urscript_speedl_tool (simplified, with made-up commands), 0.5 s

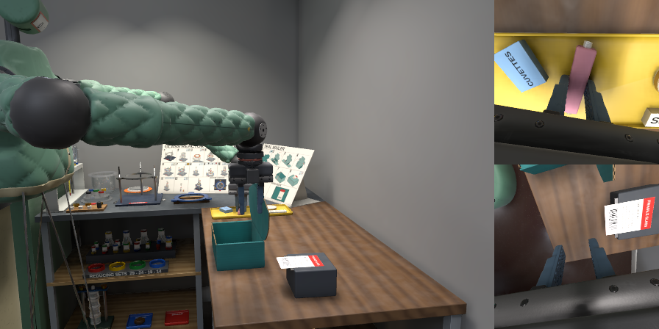R 5 279 1032, 0 100 0, 99 0 15, 36. L -35 484 1790, 0 100 0, 100 0 -8, 24. Base. Camera 503, 0 15 99, 100 2 0

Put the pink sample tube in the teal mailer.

right: speedl(in_tool([0.000, 0.001, 0.001, 0.00, 0.00, 0.00]), a=5)
right: rq_move(173)
left: speedl(in_tool([-0.003, 0.000, -0.062, 0.01, 0.00, 0.01]), a=5)
left: rq_move(207)
set_base([0.000, 0.000, 0.000])
